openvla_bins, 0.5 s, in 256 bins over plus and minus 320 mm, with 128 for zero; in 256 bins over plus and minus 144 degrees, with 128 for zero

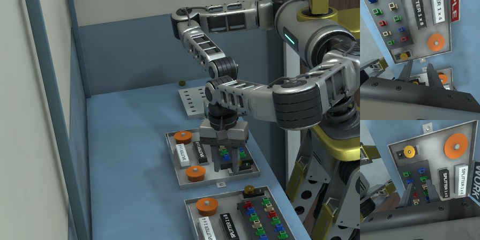R 133 51 1679, 10 89 45, -98 15 -9, 32. L 115 116 1488, 10 88 46, -94 -6 32, 37. Base. Camera 897, -10 -88 -46

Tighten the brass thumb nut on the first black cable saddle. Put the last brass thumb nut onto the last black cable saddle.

115 102 178 128 128 128 110 140 114 167 128 123 125 86 128 128 128
